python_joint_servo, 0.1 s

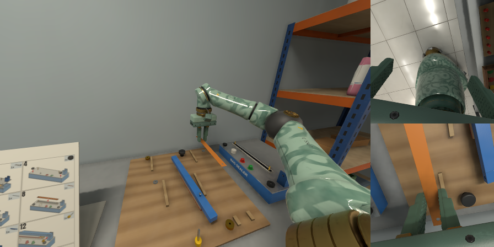R joints 137 70 -104 81 -129 130 -8, 535 -503 146, 1 1 -100, 49 87 1, 19. L joints 61 97 -33 144 142 -115 118, 331 350 63, -7 -1 -100, 49 -87 -3, 110. Torso joints 151. Base. Head -46 20. Camera 223 -67 421, 65 -67 -35, -72 -70 0
right.servo_j([2.385, 1.225, -1.817, 1.407, -2.256, 2.266, -0.133])
right.gripper.move(0.019)
left.servo_j([1.061, 1.686, -0.575, 2.512, 2.481, -2.010, 2.060])
left.gripper.move(0.110)
torso.move(0.151)
base.move(0.000, 0.000, 0.000)
head.move(-0.800, 0.355)

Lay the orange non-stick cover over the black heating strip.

right.servo_j([2.461, 1.324, -1.870, 1.391, -2.339, 2.328, -0.292])
right.gripper.move(0.013)
left.servo_j([1.061, 1.685, -0.574, 2.512, 2.481, -2.011, 2.062])
